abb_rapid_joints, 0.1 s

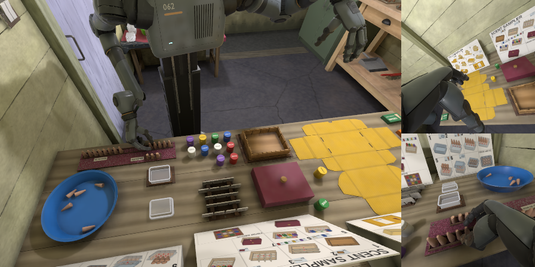R joints -62 26 -17 123 -14 -14 89, 252 -257 853, 32 56 -76, 74 -66 -17, 9, tips 16 29 123, 25 64 125, 6 43 74, -13 40 66. L joints -25 60 57 126 -106 92 -167, 371 420 1226, 1 0 -100, -98 -17 -1, 96, tips 17 13 122, 29 -106 123, 6 -107 125, -18 -107 121. Torso joints 788. Base. Camera 796 -207 1551, -59 21 -78, 35 94 -1
T_ROB_R: MoveAbsJ [-61.6,26.2,-16.5,123.3,-14.3,-13.8,89.0], vmax, fine, tool0;
T_ROB_R: g_MoveTo 8.8;
T_ROB_R: Set_thumb [16.3,28.5,123.4];
T_ROB_R: Set_index [25.1,64.3,124.6];
T_ROB_R: Set_middle [5.6,43.4,74.5];
T_ROB_R: Set_ring [-13.1,40.4,66.4];
T_ROB_L: MoveAbsJ [-25.3,59.8,56.7,126.3,-106.5,91.8,-166.9], vmax, fine, tool0;
T_ROB_L: g_MoveTo 96.0;
T_ROB_L: Set_thumb [16.9,12.6,122.0];
T_ROB_L: Set_index [29.1,-106.0,123.5];
T_ROB_L: Set_middle [5.6,-106.9,124.6];
T_ROB_L: Set_ring [-18.0,-107.0,121.0];
Set_torso [787.8];
Set_base [0.0,0.0,0.0];

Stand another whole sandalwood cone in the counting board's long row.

T_ROB_R: MoveAbsJ [-63.7,27.9,-16.1,127.4,-13.8,-15.5,89.3], vmax, fine, tool0;
T_ROB_R: g_MoveTo 8.6;
T_ROB_R: Set_thumb [15.8,29.1,123.3];
T_ROB_R: Set_index [24.7,63.8,124.5];
T_ROB_R: Set_middle [5.6,43.4,74.6];
T_ROB_R: Set_ring [-13.2,40.4,66.5];
